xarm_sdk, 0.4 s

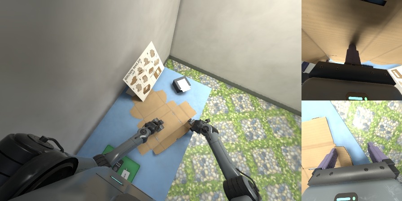R 508 -204 833, 25 -11 -96, -42 -91 0, 94. L 406 32 820, 50 -23 -83, 43 90 0, 0. Base. Camera 209 28 1773, 32 18 -93, 49 -87 0
right.set_servo_cartesian([507.5, -203.9, 833.3, -179.7, -16.1, -24.8])
right.set_gripper_position(848)
left.set_servo_cartesian([405.7, 32.2, 820.3, 179.7, 33.5, 154.4])
left.set_gripper_position(0)
base.move(0.0, 0.0, 0.0)

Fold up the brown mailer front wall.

right.set_servo_cartesian([506.7, -204.8, 851.4, -179.9, -16.1, -24.8])
left.set_servo_cartesian([398.0, 34.5, 804.4, 179.9, 32.0, 154.5])
left.set_gripper_position(2)
